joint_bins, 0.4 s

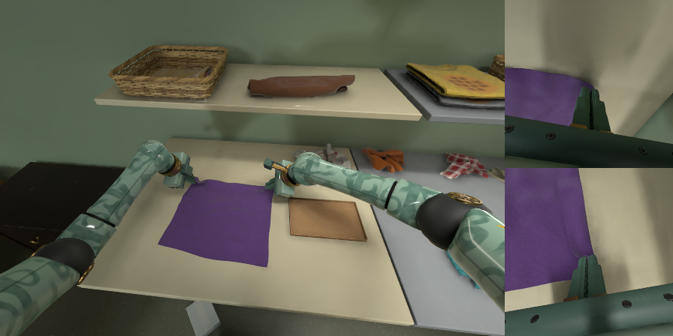R joints 69 17 -89 66 85 -45 -35, 589 -7 849, 32 48 -82, 93 1 38, 2. L joints 37 26 -22 77 67 -89 -54, 588 275 851, 37 -22 -90, 92 0 38, 2. Torso joints 367. Base. Head 6 46. Camera 137 8 1405, 69 7 -72, 10 -99 0

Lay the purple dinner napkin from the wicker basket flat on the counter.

126 127 129 124 128 130 123 12 129 127 127 125 125 131 127 6 128 128 128 128 128 128
